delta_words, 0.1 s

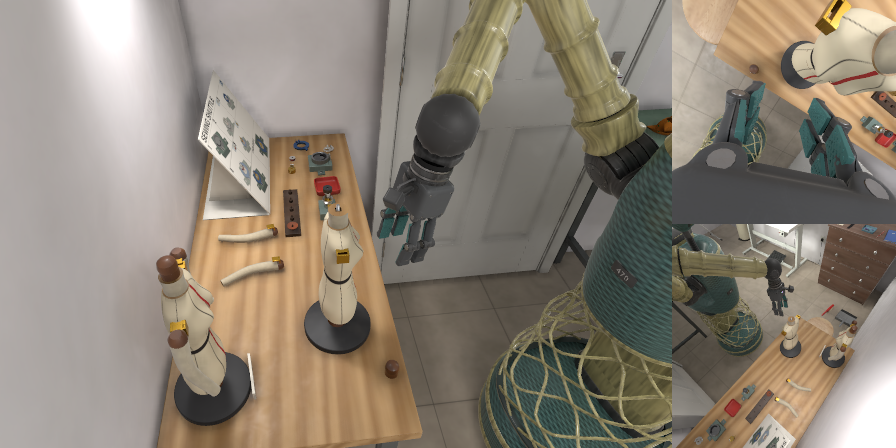R 115 535 545, -18 98 0, -40 -7 91, 57. Base. Camera 1614, 0 67 74, 100 0 0

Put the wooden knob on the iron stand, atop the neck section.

R right 8 down 46 near 22 ccw 1 tipright 4 close 2 B500500500
